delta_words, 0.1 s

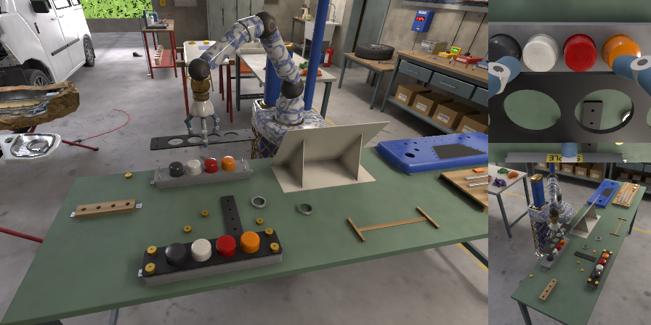R -152 496 913, -1 100 0, 95 1 -31, 103, tips 0 -56 147, 47 23 147, -61 35 146. Base. Camera 700, 1 57 82, 100 -1 0

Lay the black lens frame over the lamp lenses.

R left 13 down 50 away 6 tipaway 0 close 15t500506500i489498500m517491502 B500500500
